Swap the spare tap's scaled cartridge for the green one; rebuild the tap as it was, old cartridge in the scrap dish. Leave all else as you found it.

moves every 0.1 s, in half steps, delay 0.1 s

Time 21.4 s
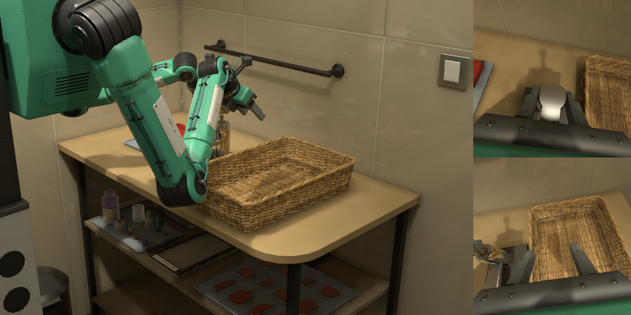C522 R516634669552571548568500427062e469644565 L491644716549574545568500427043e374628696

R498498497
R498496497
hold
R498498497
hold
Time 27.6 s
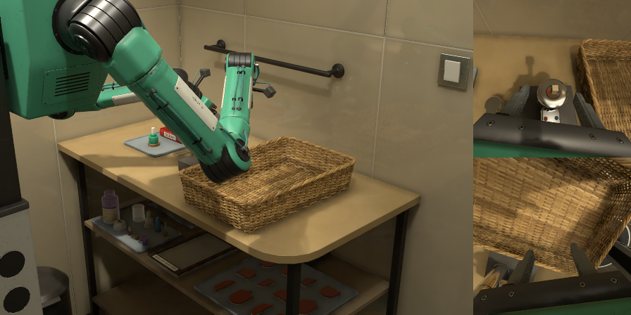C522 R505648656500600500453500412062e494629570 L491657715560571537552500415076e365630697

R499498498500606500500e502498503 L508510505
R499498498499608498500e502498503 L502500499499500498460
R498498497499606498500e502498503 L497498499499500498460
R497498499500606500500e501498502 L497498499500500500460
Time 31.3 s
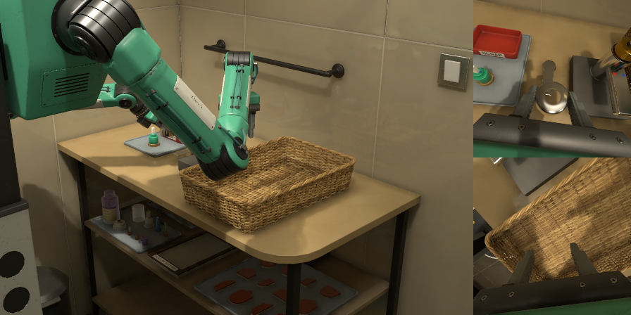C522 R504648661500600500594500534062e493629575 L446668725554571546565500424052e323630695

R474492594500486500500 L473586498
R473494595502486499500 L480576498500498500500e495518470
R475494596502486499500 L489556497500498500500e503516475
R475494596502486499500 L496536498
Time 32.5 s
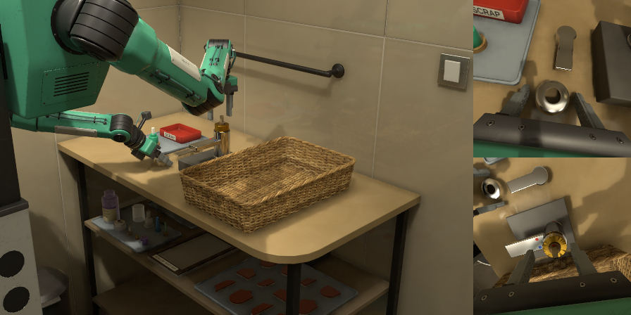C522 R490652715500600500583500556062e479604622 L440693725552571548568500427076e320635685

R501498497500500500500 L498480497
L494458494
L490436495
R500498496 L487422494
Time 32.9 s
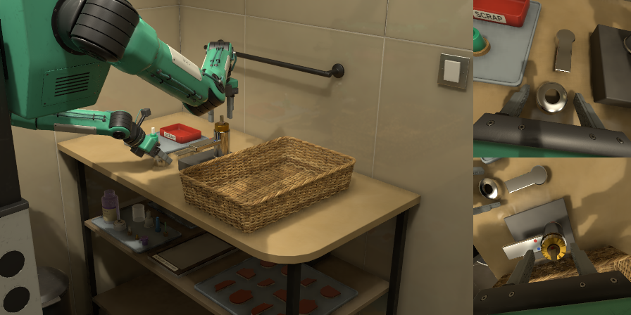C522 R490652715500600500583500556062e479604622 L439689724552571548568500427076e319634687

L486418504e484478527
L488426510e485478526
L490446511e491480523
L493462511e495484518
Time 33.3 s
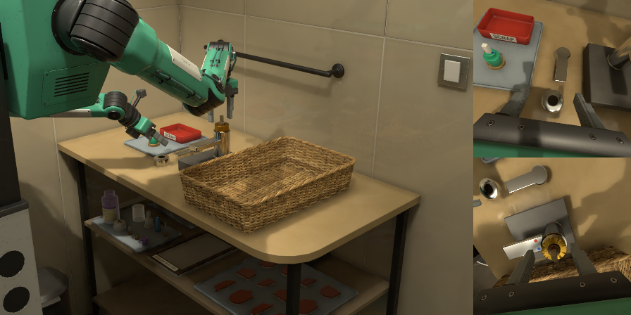C522 R490652715500600500583500556062e479604622 L436672725552571548568500427076e314629692

L496480505
hold
R500498496
hold
hold
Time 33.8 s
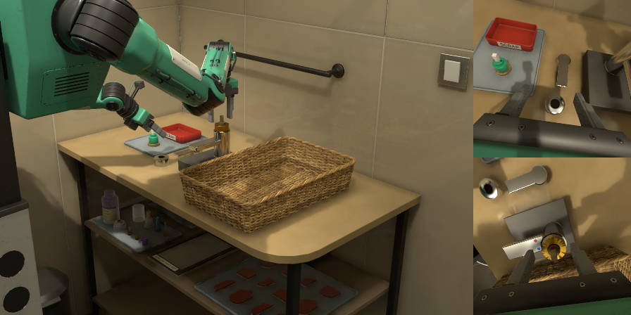C522 R490652715500600500583500556062e479604622 L435668727552571548568500427076e313627694

hold
L501498497
R501496494 L502496496
hold
R500498496
hold
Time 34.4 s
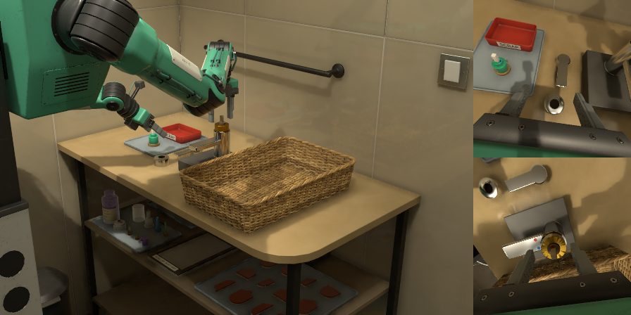C522 R490652715500600500583500556062e479604622 L435667727552571548568500427076e314627694

hold
R501504497500510500500
R502510496500520500500
R503512493500526500500
R503514493502528499500
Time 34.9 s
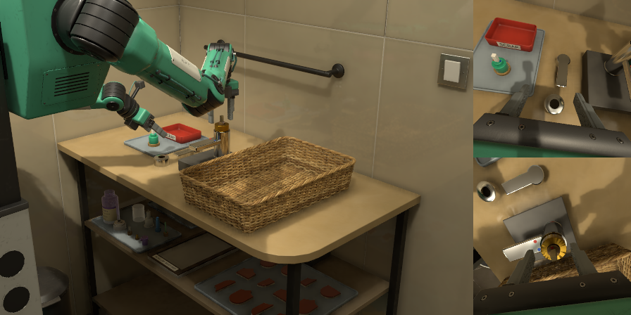C522 R490654715500600500588500547062e478605622 L435667727552571548568500427076e314627694

R503518493502530499500
R502518496500530500500
R501518497500524500500
R500518496500518500500
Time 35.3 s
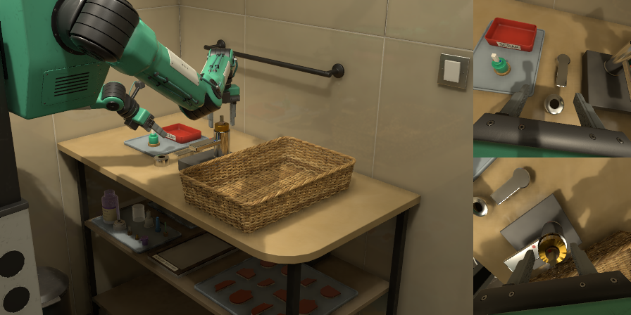C522 R491657714500600500596500529062e477607622 L435667727552571548568500427076e314627694

R500512496500510500500
hold
hold
R500498496500500500460
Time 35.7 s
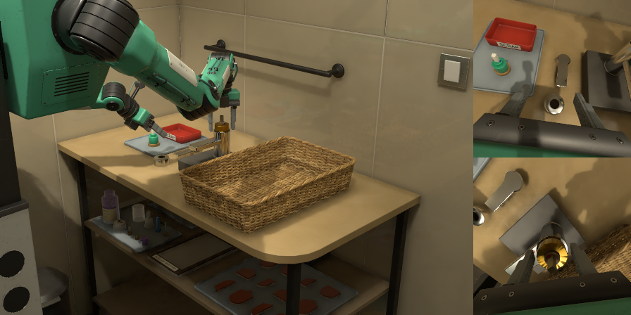C522 R491660714500600500598500520062e475607622 L435667727552571548568500427076e314627694

R500498496500500500460
R500498496500500500460
R500498496500500500490
R500498496500492500490
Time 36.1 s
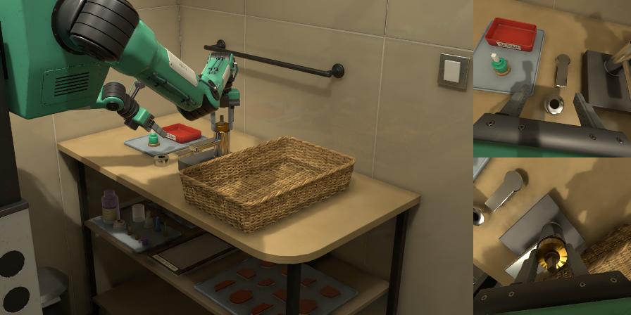C522 R491660714500600500598500520046e475607622 L435667727552571548568500427076e314627694

R501498497500454500490
R500498496500414500500
R498498497501396502500e522484501
R498498497501392502500
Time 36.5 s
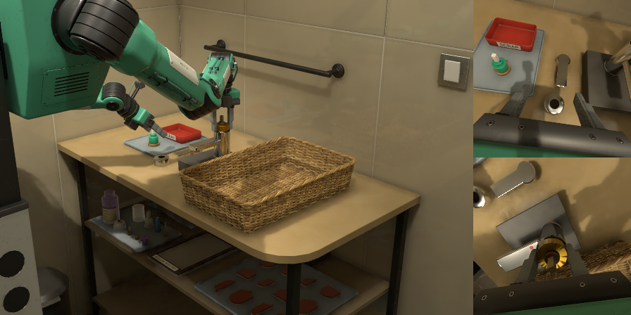C522 R491660714500600500586500551046e477606622 L435667727552571548568500427076e314627694

R498498497501390502500
R497498495500392500500
R497498495498392501500
R497498495498392501500e515478505
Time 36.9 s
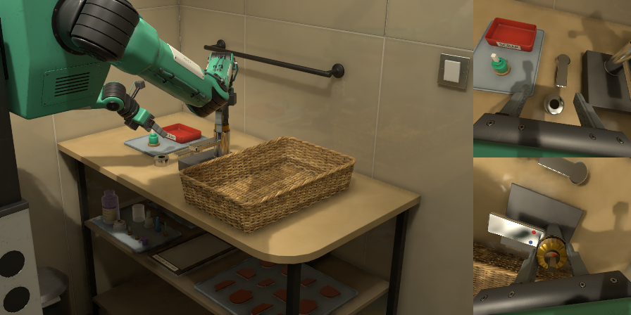C522 R491660715500600500522500598046e481604621 L435667727552571548568500427076e313627694

R497498492498394501500
R497498492498394501500
R497498492498392501500
R496498490498390501500
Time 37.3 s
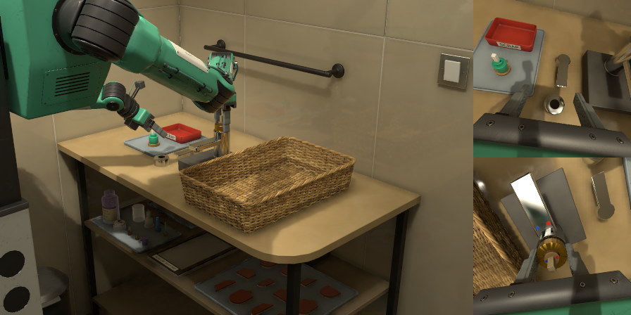C522 R491660715500600501444499583046e485601621 L435667727552571548568500427076e313627694

R498498489498392501500
R498498489498392501500
R499498491497392499500e508478509
R501498490497392499500 L500498496
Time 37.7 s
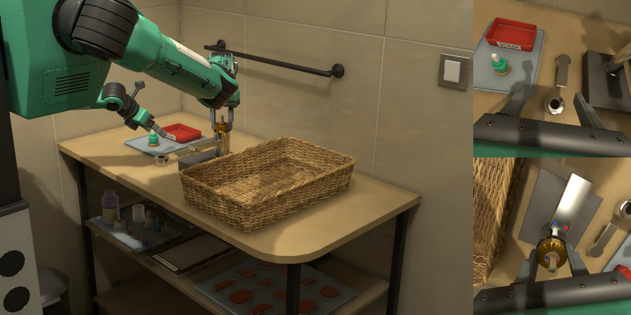C522 R491660715500600501401500516046e487599621 L435667727552571548568500427076e313627694

R501498490497392499500
R501498490497392499500
R503498489497394499500
R503498489497392499500
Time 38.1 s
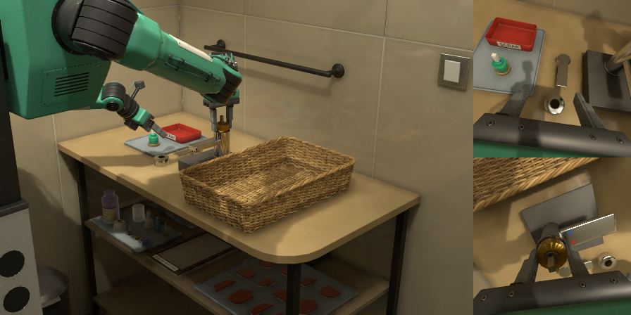C522 R490660715500600501421500439046e489596621 L435668727552571548568500427076e313627694

R504498491497392499500
R504498491497392499500e504480510
R504498491497394499500e504480510
R505498492497392499500e500482504
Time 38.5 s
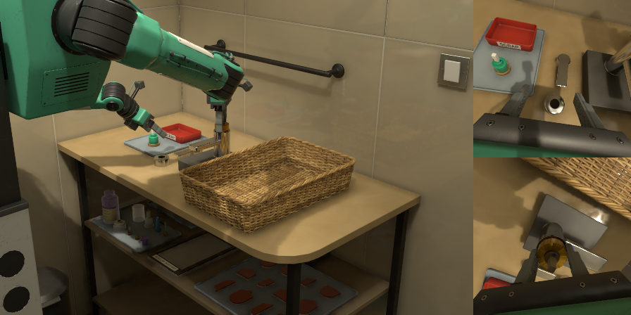C522 R490660715500600501490501401046e491593621 L435668727552571548568500427076e313627694

R505498492499392498500
R505498492499394498500
R505498492499392498500
R503498493499398498500
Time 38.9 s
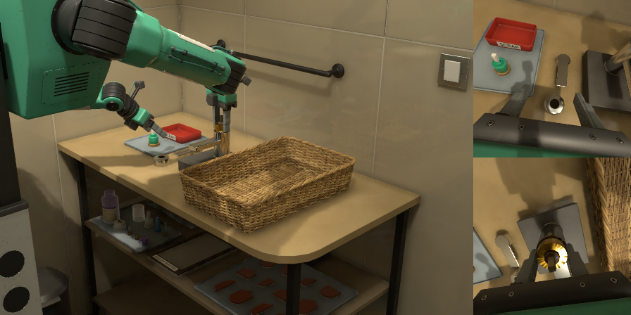C522 R490660715499600501565501424046e492590621 L435668727552571548568500427076e313627694

R503498493499438498500
R503498493499480498500
hold
R503498493499500498500
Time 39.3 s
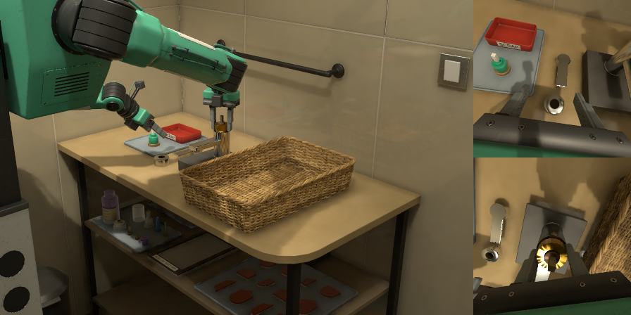C522 R490660714499600501593501463046e493589622 L435668727552571548568500427076e313627694

hold
hold
R504498495499502498511
hold
hold
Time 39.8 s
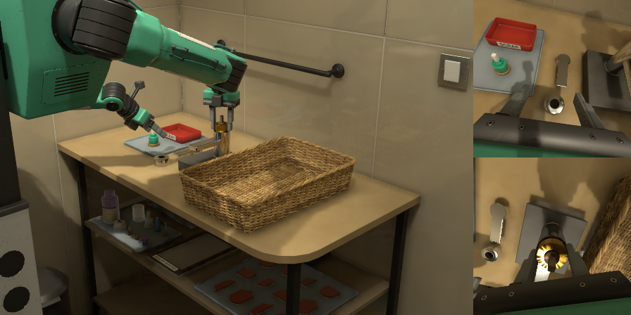C522 R491660714500600500593500464056e493589622 L435667727552571548568500427076e313627694

hold
R498498497500508500500
R498498497500544500500
R498498497500582500500e493502504
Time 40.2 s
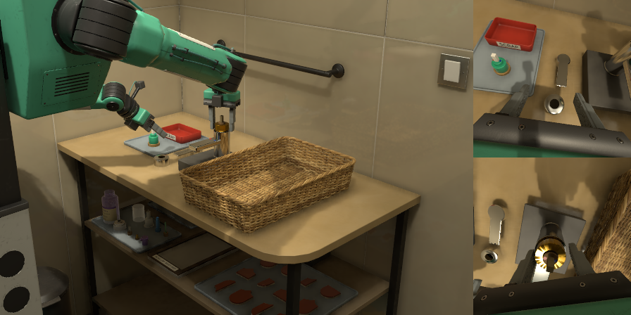C522 R491660714500600500587500450057e493590622 L435668727552571548568500427076e313627694

R498498497502600499500
R501496497501604497500
R501498497500604500500
R501498497500606500500
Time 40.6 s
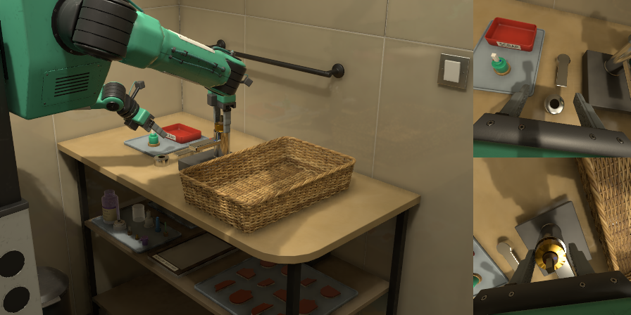C522 R491660714500600500537500407057e492591621 L435668727552571548568500427076e313627694

R500498496500604500500
R498498497500604500500e490504504
R498498497501604497500
R501498497501604497500
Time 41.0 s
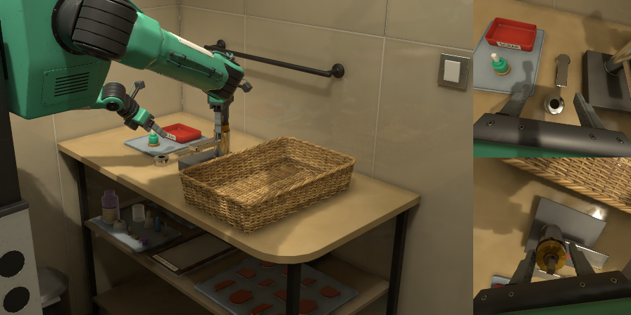C522 R491660714500600500460500408057e491593621 L435667727552571548568500427076e313627694

R500498496500606500500
R500498496500604500500
R499498498500604500500
R499498498502604499500e489506505
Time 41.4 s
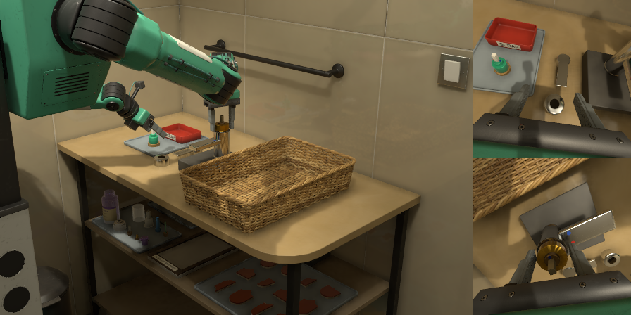C522 R491660714500600500407500464057e489596621 L435668727552571548568500427076e313627694

R500498496502604499500
R500498496500604500500
R500498496500604500500
R499498498499604498500
